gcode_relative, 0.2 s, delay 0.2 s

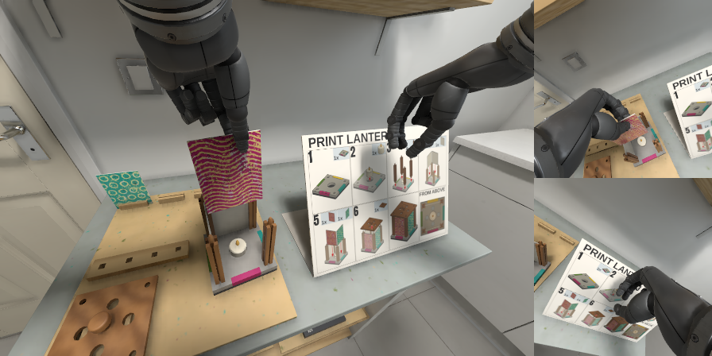R 438 -296 281, 0 0 -100, 100 0 0, 14, tips 15 32 125, 23 61 125, 6 61 125, -10 41 66, -22 39 60. L 430 -26 302, 11 -24 -97, -98 -21 -6, 0, tips 15 -42 124, 24 -54 125, 7 -54 125, -10 -42 56, -22 -42 51. Base. Head -10 21. Camera 215 -19 396, 80 -17 -58, -18 -98 4

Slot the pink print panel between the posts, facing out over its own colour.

T2 G91 G1 X-1.1 Y-0.1 Z-7.0 A-0.4 B0.3 C0.1 S0.0
